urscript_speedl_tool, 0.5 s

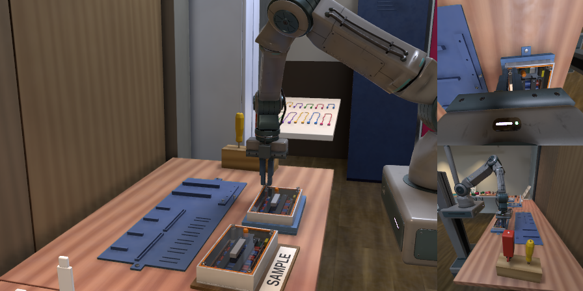R 135 413 1261, 0 100 0, 96 0 -28, 8. Base. Camera 470, 0 24 97, 100 0 0

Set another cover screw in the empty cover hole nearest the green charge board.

speedl(in_tool([0.001, 0.000, 0.008, 0.00, 0.00, 0.01]), a=5)
rq_move(255)
set_base([0.000, 0.000, 0.000])
